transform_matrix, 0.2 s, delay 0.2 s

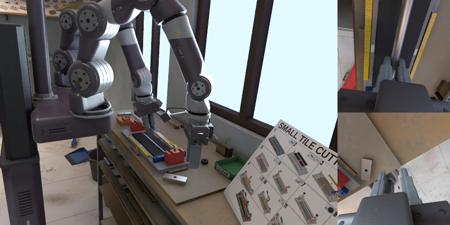R 290 -426 144, 0 0 -100, -39 -92 0, 28. L 326 -67 109, 21 0 -98, 98 -1 21, 13. Base. Camera -117 -946 497, 49 82 -30, 86 -50 6
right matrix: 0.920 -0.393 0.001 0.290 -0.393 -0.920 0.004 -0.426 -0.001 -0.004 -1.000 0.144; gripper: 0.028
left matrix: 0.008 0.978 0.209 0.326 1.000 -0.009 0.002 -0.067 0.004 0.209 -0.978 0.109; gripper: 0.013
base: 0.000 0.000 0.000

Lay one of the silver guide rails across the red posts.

right matrix: 0.920 -0.393 0.001 0.290 -0.393 -0.920 0.004 -0.425 -0.001 -0.004 -1.000 0.145
left matrix: 0.008 0.978 0.208 0.325 1.000 -0.006 -0.012 -0.069 -0.011 0.208 -0.978 0.107; gripper: 0.000
base: 0.000 0.000 -0.001
